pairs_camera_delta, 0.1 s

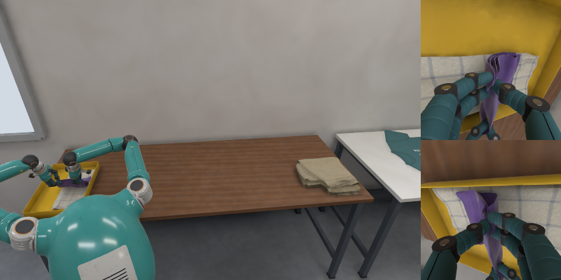R -740 225 1536, -20 56 80, 2 82 -57, 0, tips 0 -8 145, 12 4 146, -12 3 147. L -852 232 1522, 11 53 84, -17 -82 55, 0, tips 0 8 145, 12 -6 145, -12 -5 147. Base. Camera 1877, 0 -85 -52

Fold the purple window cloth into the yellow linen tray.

R: position x=+1 y=+11 z=-1 rotation rx=+1.4 ry=+0.5 rz=+0.2 thumb thumb_x=+0 thumb_y=+25 thumb_z=-15 index index_x=+0 index_y=-18 index_z=-10 middle middle_x=+0 middle_y=-22 middle_z=-13 | L: position x=+0 y=+10 z=-1 rotation rx=+0.7 ry=+0.0 rz=+0.0 thumb thumb_x=+0 thumb_y=-26 thumb_z=-16 index index_x=+0 index_y=+17 index_z=-9 middle middle_x=+0 middle_y=+22 middle_z=-12 | base forward=+0 left=+0 turn_left=+0.0
